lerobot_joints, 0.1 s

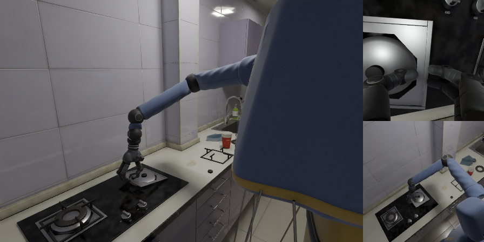R joints 82 32 -109 93 -55 -4 71, 778 -96 48, 4 21 -98, 20 95 22, 19, tips 0 -23 160, 15 18 161, -15 18 161. Torso joints 906. Base. Camera 71 657 637, 43 -87 -25, -90 -45 -1
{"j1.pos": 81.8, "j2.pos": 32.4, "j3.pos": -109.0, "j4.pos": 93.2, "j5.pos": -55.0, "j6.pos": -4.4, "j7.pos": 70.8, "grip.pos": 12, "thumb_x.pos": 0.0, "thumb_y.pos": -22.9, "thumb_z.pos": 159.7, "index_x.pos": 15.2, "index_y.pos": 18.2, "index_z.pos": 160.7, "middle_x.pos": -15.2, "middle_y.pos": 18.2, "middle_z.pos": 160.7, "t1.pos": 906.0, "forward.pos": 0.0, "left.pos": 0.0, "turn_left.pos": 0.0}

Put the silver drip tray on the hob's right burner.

{"j1.pos": 81.8, "j2.pos": 29.6, "j3.pos": -110.0, "j4.pos": 91.4, "j5.pos": -57.7, "j6.pos": -5.7, "j7.pos": 72.3, "grip.pos": 2, "thumb_x.pos": 0.0, "thumb_y.pos": -2.9, "thumb_z.pos": 144.8, "index_x.pos": 15.2, "index_y.pos": 6.2, "index_z.pos": 154.7, "middle_x.pos": -15.2, "middle_y.pos": 6.2, "middle_z.pos": 154.7, "t1.pos": 906.1, "forward.pos": 0.1, "left.pos": 0.1, "turn_left.pos": 0.0}
